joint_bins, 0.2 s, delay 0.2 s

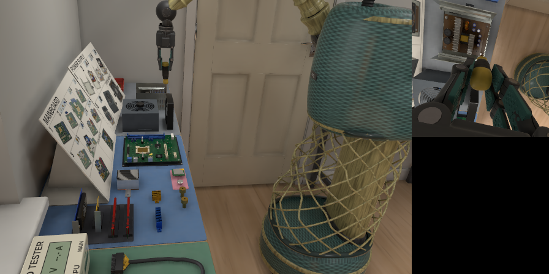R joints 140 -1 1 93 -1 -47 93, 809 -208 209, -1 -1 -100, -100 2 1, 28. Torso joints 580. Base. Camera 807 1333 638, -12 -88 -45, -99 10 7

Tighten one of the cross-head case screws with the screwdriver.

126 144 145 129 98 124 64 3 128 128 128 128
